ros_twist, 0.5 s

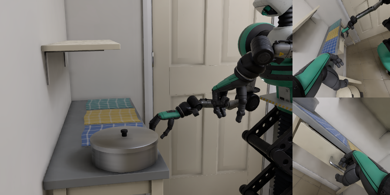R 548 -162 756, 43 0 -90, 90 0 43, 30, tips 15 25 124, 21 69 126, 4 69 125, -12 70 122, -27 72 109. L 432 328 970, 0 -1 -100, -41 91 -1, 47, tips 15 -16 125, 24 -78 125, 6 -78 125, -10 -40 66, -21 -39 60. Base. Camera 815 1139 1211, -16 -97 -21, -99 17 -2

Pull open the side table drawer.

right_twist: {linear: {x: 0.011, y: -0.001, z: -0.017}, angular: {x: 0.00, y: 0.00, z: 0.00}}
right_gripper: {position: 0.030}
right_thumb: {thumb_x: 0.000, thumb_y: 0.000, thumb_z: 0.000}
right_index: {index_x: 0.000, index_y: 0.000, index_z: 0.000}
right_middle: {middle_x: 0.000, middle_y: 0.000, middle_z: 0.000}
right_ring: {ring_x: 0.000, ring_y: 0.000, ring_z: 0.000}
right_little: {little_x: 0.000, little_y: 0.000, little_z: 0.000}
left_twist: {linear: {x: 0.000, y: 0.000, z: 0.000}, angular: {x: 0.00, y: 0.00, z: 0.00}}
left_gripper: {position: 0.047}
left_thumb: {thumb_x: 0.000, thumb_y: 0.000, thumb_z: 0.000}
left_index: {index_x: 0.000, index_y: 0.000, index_z: 0.000}
left_middle: {middle_x: 0.000, middle_y: 0.000, middle_z: 0.000}
left_ring: {ring_x: 0.000, ring_y: 0.000, ring_z: 0.000}
left_little: {little_x: 0.000, little_y: 0.000, little_z: 0.000}
cmd_vel: {linear: {x: 0.000, y: 0.000}, angular: {z: 0.000}}
